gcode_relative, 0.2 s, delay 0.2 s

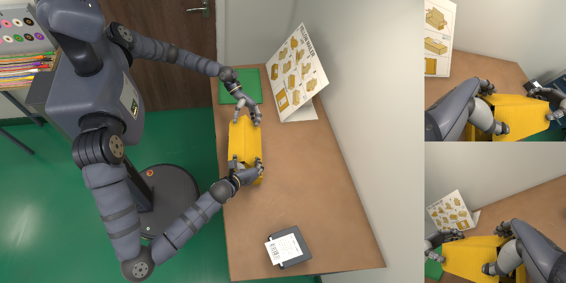R 503 -150 1027, 8 88 -47, 96 -19 -19, 72, tips 16 2 125, 21 88 126, 4 91 125, -12 96 122, -27 90 109. L 533 26 1026, -22 -85 -47, -97 14 20, 77, tips 15 1 125, 21 -89 126, 4 -92 125, -12 -96 122, -28 -90 109. Base. Camera 360 -575 1901, 2 51 -86, 99 -10 -4

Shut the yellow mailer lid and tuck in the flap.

T1 G91 G1 X-3.3 Y3.3 Z-5.8 A-0.9 B-6.1 C3.6 S24.0
T1 M100 (thumb) 2.3 32.5 -6.9
T1 M100 (index) -1.0 -16.9 -1.1
T1 M100 (middle) 0.0 -9.1 -1.0
T1 M100 (ring) -0.1 -0.9 1.1
T1 M100 (little) 0.2 2.2 -0.2
T2 G91 G1 X-3.2 Y-1.7 Z-6.1 A-1.5 B-6.0 C-2.9 S8.1
T2 M100 (thumb) 2.4 -17.4 -7.5
T2 M100 (index) -1.0 11.1 -1.9
T2 M100 (middle) 0.0 6.9 -1.0
T2 M100 (ring) -0.6 1.4 0.7
T2 M100 (little) 0.7 3.3 1.2
